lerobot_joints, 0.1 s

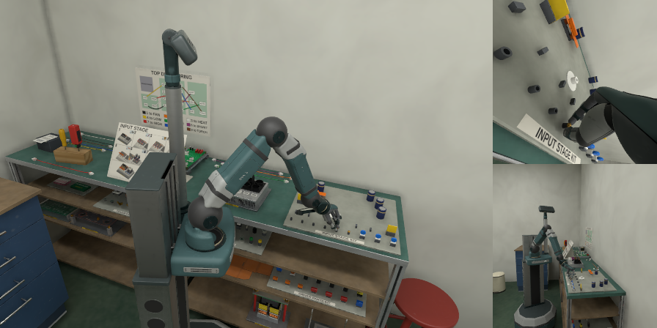R joints -25 35 117 -22 -41, 588 236 31, 46 -22 -86, 55 83 7, 1, tips 15 34 124, 16 57 125, 6 44 72. Torso joints 608. Base. Camera 180 -843 867, 1 89 -45, 100 1 4
{"j1.pos": -25.2, "j2.pos": 35.1, "j3.pos": 117.5, "j4.pos": -22.5, "j5.pos": -40.9, "grip.pos": 1, "thumb_x.pos": 14.9, "thumb_y.pos": 34.4, "thumb_z.pos": 124.1, "index_x.pos": 16.0, "index_y.pos": 56.9, "index_z.pos": 125.4, "middle_x.pos": 6.2, "middle_y.pos": 43.6, "middle_z.pos": 71.6, "t1.pos": 607.9, "forward.pos": 0.0, "left.pos": 0.0, "turn_left.pos": 0.0}

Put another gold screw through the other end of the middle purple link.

{"j1.pos": -25.1, "j2.pos": 34.2, "j3.pos": 117.6, "j4.pos": -21.7, "j5.pos": -41.0, "grip.pos": 1, "thumb_x.pos": 15.1, "thumb_y.pos": 36.4, "thumb_z.pos": 123.5, "index_x.pos": 16.7, "index_y.pos": 53.9, "index_z.pos": 124.4, "middle_x.pos": 6.1, "middle_y.pos": 43.4, "middle_z.pos": 71.8, "t1.pos": 608.1, "forward.pos": 0.0, "left.pos": 0.0, "turn_left.pos": 0.0}
